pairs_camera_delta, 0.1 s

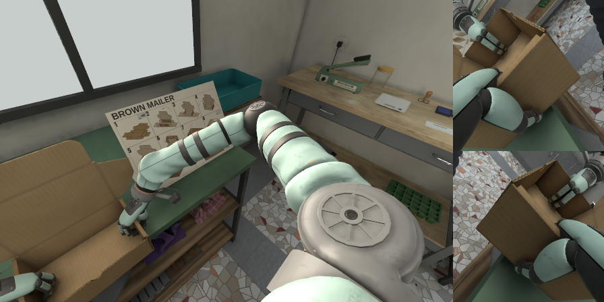R -247 221 544, -6 74 67, -71 44 -55, 3, tips 13 31 103, 18 46 104, 5 47 104. L -405 321 421, -6 75 66, -70 44 -56, 3, tips 13 -32 103, 18 -47 104, 2 -48 104. Base. Head -45 38. Camera 1419, 6 -75 -66

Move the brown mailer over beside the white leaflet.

R: position x=+1 y=-1 z=+1 rotation rx=-0.3 ry=-0.3 rz=+0.2 grip=-3 thumb thumb_x=+6 thumb_y=+37 thumb_z=-24 index index_x=-2 index_y=-24 index_z=-14 middle middle_x=-1 middle_y=-10 middle_z=-6 | L: position x=+0 y=+0 z=+0 rotation rx=+0.3 ry=+0.2 rz=-0.1 grip=-3 thumb thumb_x=+5 thumb_y=-36 thumb_z=-24 index index_x=-2 index_y=+21 index_z=-12 middle middle_x=+2 middle_y=+11 middle_z=-6 | base forward=+0 left=-57 turn_left=+0.0 | head pan=+0.1 tilt=+0.0
